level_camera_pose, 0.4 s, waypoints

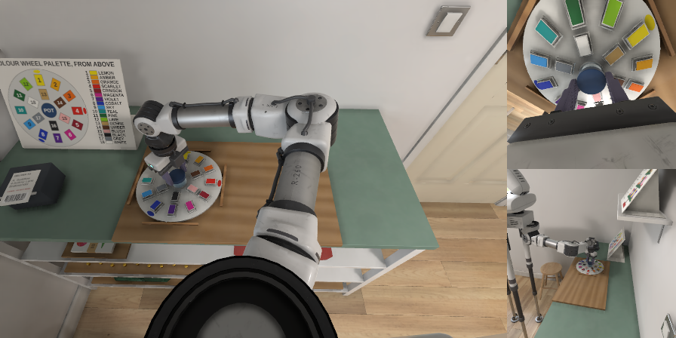R -236 603 432, -1 100 0, 52 0 85, 50. Base. Head -7 53. Camera 669, 0 80 60, 100 0 0
R441651358499600500552500585050 B500500500 E500500

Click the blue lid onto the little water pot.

R441654358499600500552500585040
